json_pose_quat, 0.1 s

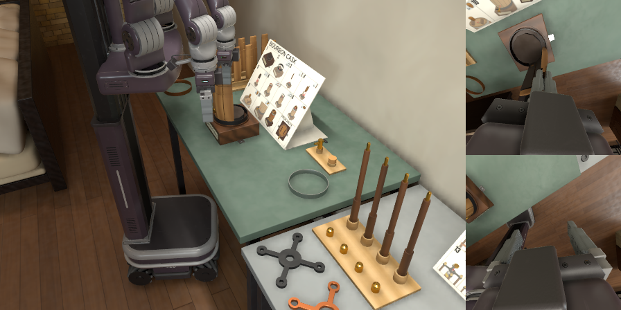R 249 -402 1108, 0 0 -100, 0 -100 0, 94. L 311 -82 1033, 0 0 -100, -16 -99 -1, 6. Base. Camera 299 -1392 1684, 1 80 -60, 100 -4 -4
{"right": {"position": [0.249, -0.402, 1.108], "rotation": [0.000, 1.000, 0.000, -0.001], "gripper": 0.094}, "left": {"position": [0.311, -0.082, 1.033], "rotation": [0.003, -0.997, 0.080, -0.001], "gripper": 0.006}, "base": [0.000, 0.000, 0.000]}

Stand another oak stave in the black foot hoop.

{"left": {"position": [0.310, -0.083, 1.034], "gripper": 0.016}}
